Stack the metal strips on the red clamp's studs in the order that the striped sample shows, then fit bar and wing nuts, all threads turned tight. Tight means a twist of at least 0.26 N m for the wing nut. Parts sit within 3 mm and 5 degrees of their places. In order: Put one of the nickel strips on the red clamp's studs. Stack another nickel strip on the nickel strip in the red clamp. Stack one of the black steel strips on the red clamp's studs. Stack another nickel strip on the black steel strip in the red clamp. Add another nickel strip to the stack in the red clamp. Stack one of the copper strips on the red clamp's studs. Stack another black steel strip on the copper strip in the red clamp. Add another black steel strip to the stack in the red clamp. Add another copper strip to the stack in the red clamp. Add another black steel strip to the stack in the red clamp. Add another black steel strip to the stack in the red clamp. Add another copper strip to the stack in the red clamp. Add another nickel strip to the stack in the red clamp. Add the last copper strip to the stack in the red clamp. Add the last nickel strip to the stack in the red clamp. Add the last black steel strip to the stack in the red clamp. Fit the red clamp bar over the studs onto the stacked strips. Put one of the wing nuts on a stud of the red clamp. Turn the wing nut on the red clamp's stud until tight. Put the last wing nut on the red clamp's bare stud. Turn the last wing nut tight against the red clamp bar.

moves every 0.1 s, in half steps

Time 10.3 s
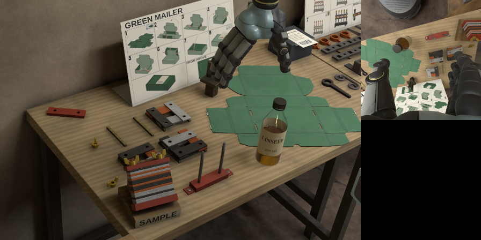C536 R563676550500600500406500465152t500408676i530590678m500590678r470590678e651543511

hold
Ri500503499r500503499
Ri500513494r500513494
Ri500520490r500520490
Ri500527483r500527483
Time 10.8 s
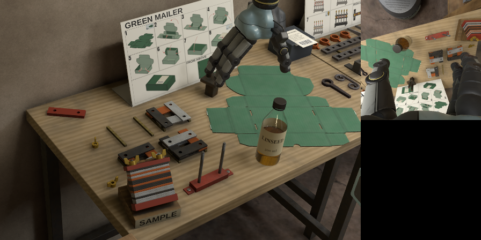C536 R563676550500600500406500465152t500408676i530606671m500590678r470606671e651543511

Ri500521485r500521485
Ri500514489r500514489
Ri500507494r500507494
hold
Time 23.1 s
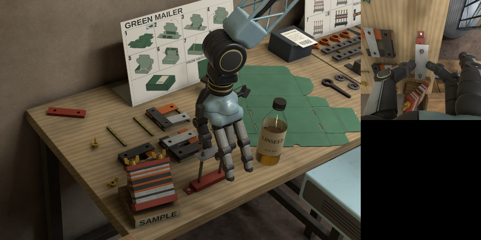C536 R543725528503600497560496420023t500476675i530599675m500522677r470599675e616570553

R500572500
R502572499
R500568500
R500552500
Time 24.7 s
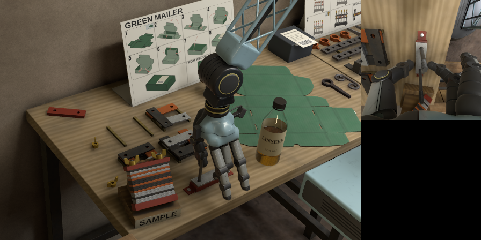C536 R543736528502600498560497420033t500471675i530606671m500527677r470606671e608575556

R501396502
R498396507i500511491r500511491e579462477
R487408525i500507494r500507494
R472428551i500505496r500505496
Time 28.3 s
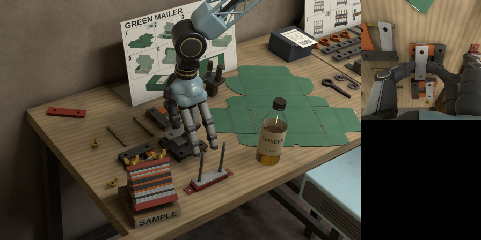C536 R524736566502600497559497419023t500476675i530606671m500522677r470606671e609589576

R519406462502498499500i500494503r500494503
R532418443
R541436426i500495503r500495503
R546450416i500495502r500495502
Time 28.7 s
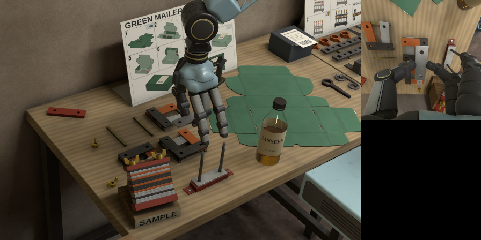C536 R530718555501600498559498420023t500476675i530601674m500522677r470601674e619576564

R549458411
R550464408497498499500
R549482411i500498501r500498501
R544506421
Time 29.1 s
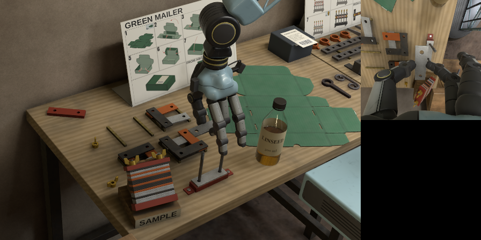C536 R539711538501600498560498420023t500476675i530596675m500522677r470596675e626566551

R529528446
R513540475
R504530494
hold
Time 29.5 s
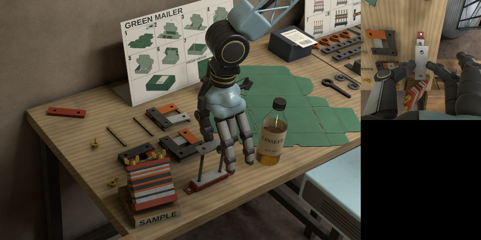C536 R544718529502600498560497420023t500476675i530595676m500522677r470595676e622567550

hold
hold
hold
hold
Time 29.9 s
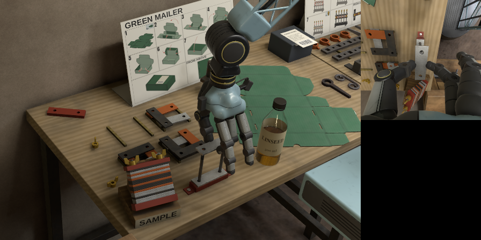C536 R544718529502600497560497420023t500476675i530595676m500522677r470595676e623567550

R501502502
R499504503
R498508501
R500510500
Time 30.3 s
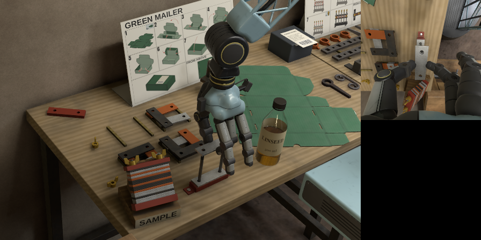C536 R544719529502600497560497420023t500476675i530595676m500522677r470595676e622567550

hold
R500502500
hold
hold
R501520502
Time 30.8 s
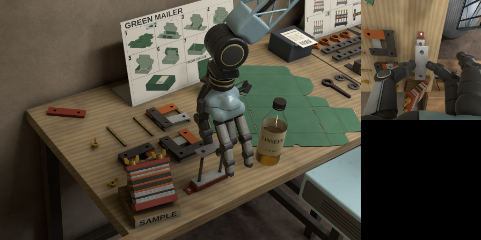C536 R544720529502600497560497420023t500476675i530595676m500522677r470595676e621568551

R503544501
R500564500
R500570500
R500570500
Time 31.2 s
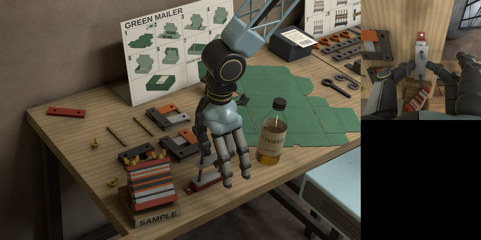C536 R544732529502600497560496420023t500476675i530595676m500522677r470595676e612573555

R500564500
R500548500
R502532499t500520492m500467485
R502516499t500507498m500488496
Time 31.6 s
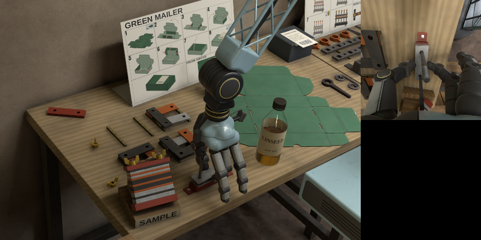C536 R544743529502600497560496420023t500476675i530595676m500522677r470595676e603579558

Rt500499500m500500501
Rm500501500
hold
Rt500500499m500500499
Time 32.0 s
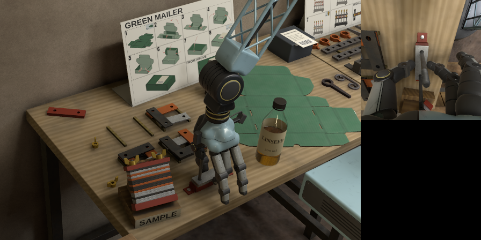C536 R544744529502600497560497420028t500474675i530595676m500525678r470595676e603579557

Rt500498499m500502499
R500500500t500496499m500503499
Rt500496500
R500496500t500498501i500510495m500502500r500510495
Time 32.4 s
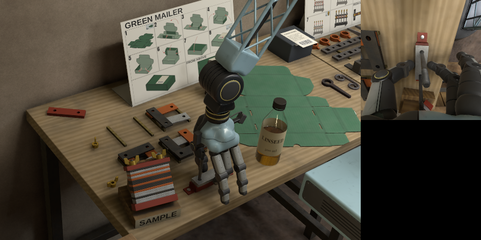C536 R544744529502600497560497420033t500471674i530595676m500527677r470595676e602579557

R500478500500504500500t500499501i500517491r500517491
R500454500500510500500i500520488m500501501r500520488
R501426502500522500500t500499501i500516489r500516489
R500406500500532500500i500512490r500512490
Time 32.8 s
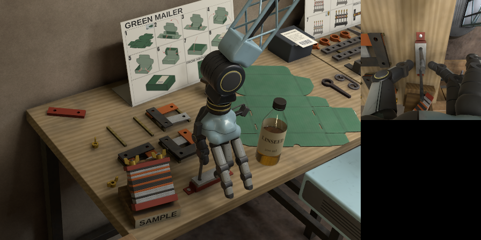C536 R544735529502600497554497416036t500469675i530615665m500529678r470615665e610574554

R499396503500540500500i500509493r500509493
R496398508500544500500i500506495r500506495
R482414529499552498500
R469438552499558498500
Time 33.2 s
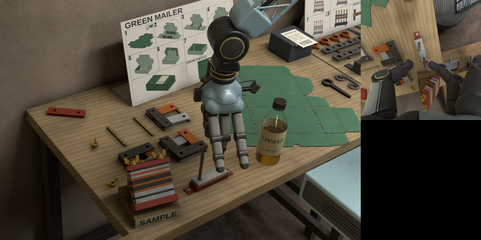C536 R542714531500600497524497403037t500469676i530623659m500529678r470623659e624564543

R455476576500554500500i500503498r500503497
R451508588500548500500
R448528593500544500500i500502498
R447532591500542500500
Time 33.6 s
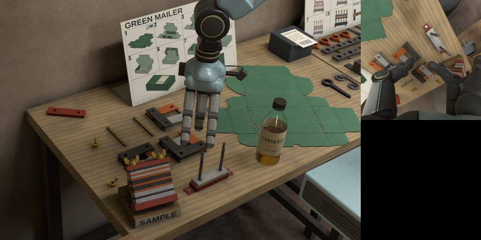C536 R532713549500600497488497401037t500469676i530625657m500529678r470622659e620567549

R449532588501540502500
R449532590503540501500
R447532591503540501500
R447532589503540501500
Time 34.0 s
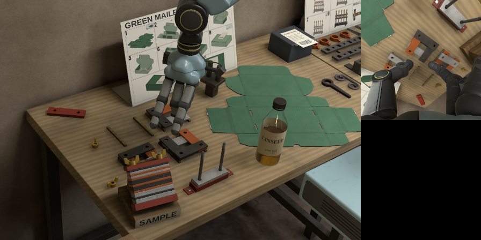C536 R523719565499600497463497407037t500469676i530625657m500529678r470622659e610576559

R449532588501540502500
R449534588501542502500
R453544583503544501500
R460554570503542501500
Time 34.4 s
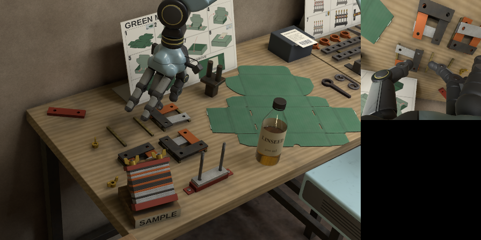C536 R511728586498600497433497426037t500469676i530625657m500529678r470623659e601586567

R474556542503534501500
R488548521503524501500
R497528503503512501500
R500510500
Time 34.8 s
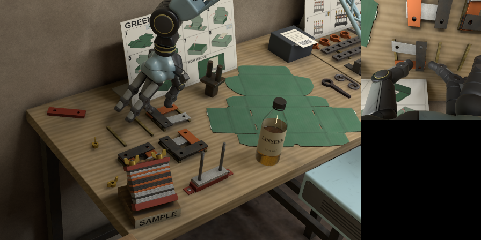C536 R508738592498600498420497439037t500469676i530625657m500529678r470623659e594592569

R500500500501500502500
hold
hold
hold
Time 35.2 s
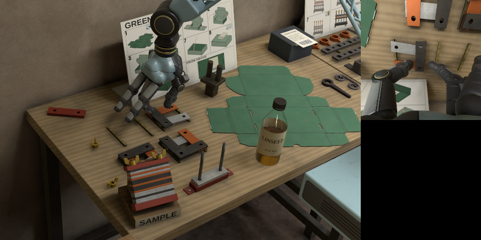C536 R508738592497600498420497440037t500469676i530625657m500529678r470623659e594592569

R502518499500502500500
R502536499
R502540499
R500530500t500502500m500498500r500502498
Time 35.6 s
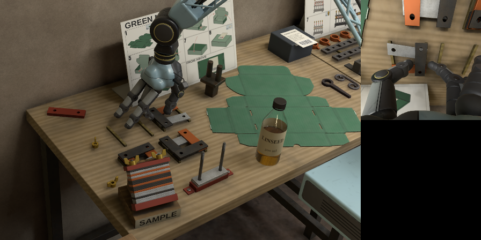C536 R508744592497600498420497440037t500469676i530625657m500529678r470623659e592595571

R502518499t500505500m500494500
R500508500t500509500
R500502500t500505500m500495500
R500502500t500501500m500498500
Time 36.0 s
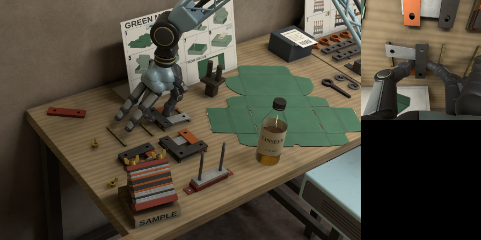C536 R508746592497600498420497440027t500474676i530625657m500525679r470622660e591596571

Rt500509497i500497503m500483494r500501499
Rt500520492i500493506m500467485r500498502
Rt500529487i500493506m500457477r500494505
Ri500492506m500459478r500492506
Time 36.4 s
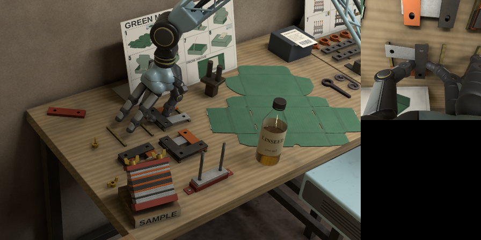C536 R508746592497600498420497440023t500475675i530618662m500522677r470618663e591596571

R500496500t500529487i500492506m500458478r500492506
R500478500500504500500i500492506r500494505
R502454499500512500500i500492505r500493504
R503426495500530500500i500492505r500496503
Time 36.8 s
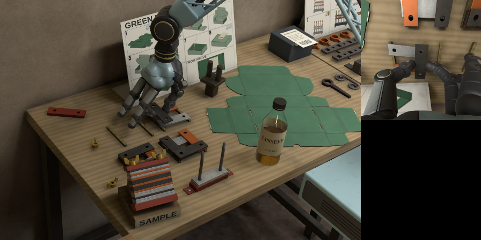C536 R508740591497600498416497445023t500476675i530608670m500522678r470607671e592594570

R506408487500548500500i500492505
R514410470500558500500i500492504
R526426451500560500500
R537450431500560500500
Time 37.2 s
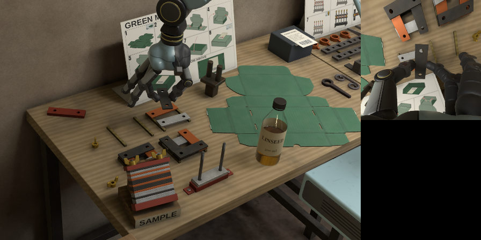C536 R512723584496600500401496484023t500476675i530599674m500522678r470608671e598581557

R544468416500558500500i500495502
R547480407500554500500
R549486406499554498500
R549488404497554499500
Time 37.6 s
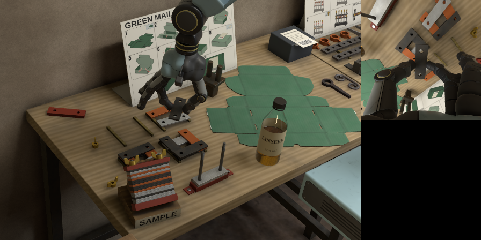C536 R522719565496600502403496525023t500476675i530595676m500522678r470608671e603570540

R549488404497554499500
R549488404500552500500
R549488406500552500500
R547488407500552500500
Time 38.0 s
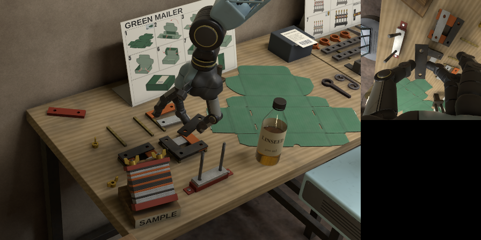C536 R530717547496600503417495556023t500476675i530595676m500522678r470608671e610563524

R545488412497550499500
R535496432497542499500
R523504455497532499500
R512506477499518498500
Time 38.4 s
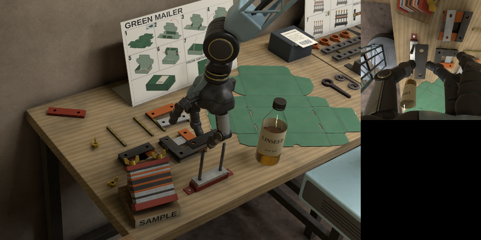C536 R538716532497600503440496580023t500476675i530595676m500522678r470608671e615560515

hold
hold
hold
hold
hold
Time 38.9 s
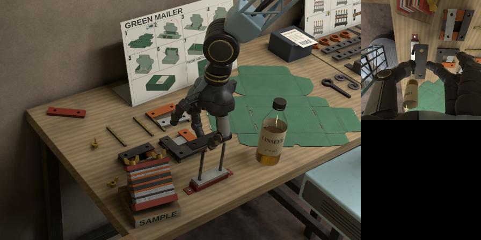C536 R538717531498600503440496580023t500476675i530595676m500522678r470608671e615560515

hold
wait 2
R517500494
R530504490499500503500
R532508489
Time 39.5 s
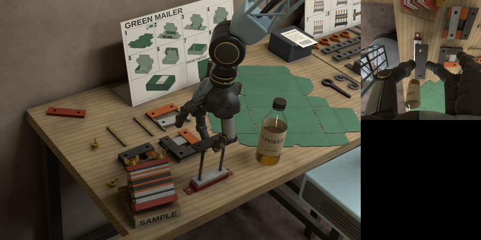C536 R542717530497600503440496580023t500476675i530595676m500522678r470608671e617559514

R521510493
R511512494
R504512499
hold
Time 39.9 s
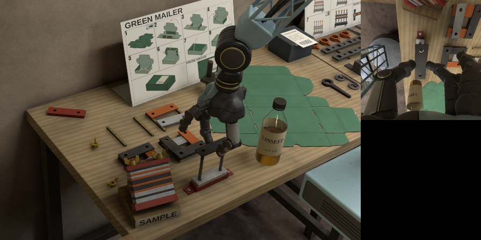C536 R544720529497600503440496580023t500476675i530595676m500522678r470608671e617559514

hold
R500500500
hold
R500504500
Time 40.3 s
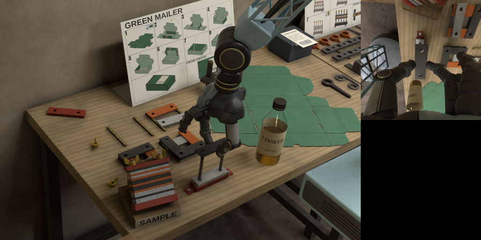C536 R544720529497600502440496580023t500476675i530595676m500522678r470608671e616559514

R502528499
R501558497501500502500
R497582499503500503500
R498586501
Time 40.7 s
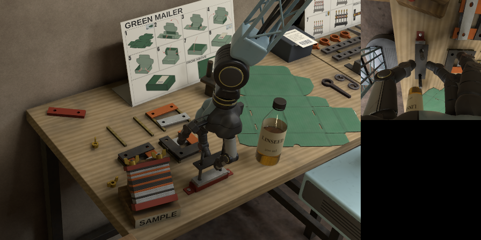C536 R544731529496600503440495580023t500476675i530595676m500522678r470608671e607563516

R502570499503500503500
R502550499t500522491m500467485
R500524500t500508497m500488496
R500508500t500499500m500500501
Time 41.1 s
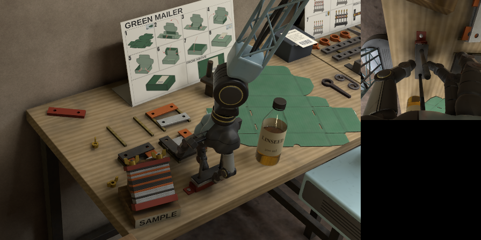C536 R544742529495600504440493580024t500475675i530595676m500523678r470608671e596568517

Rm500500499
R500500500t500499500m500500499
Rm500500499
Rt500498500m500502500
